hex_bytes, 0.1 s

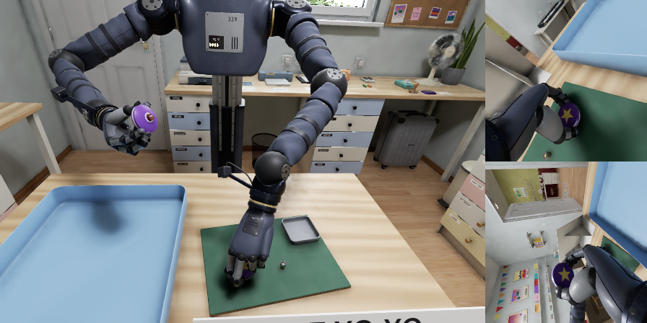R -187 197 464, 83 -50 -25, 8 56 -82, 48, tips 14 17 124, 22 82 128, 6 79 125, -10 43 56, -22 42 51. L 18 478 346, 0 100 0, 39 0 92, 47, tips 15 -13 124, 24 -75 126, 6 -76 125, -10 -43 56, -22 -41 51. Base. Camera 504, 2 52 85, 100 -4 0

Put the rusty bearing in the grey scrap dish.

800800800800800800A68800800800800800800800800800800800800800800800800800800800800800A547ED8C182780D79381380079981A800800800800800800800800800
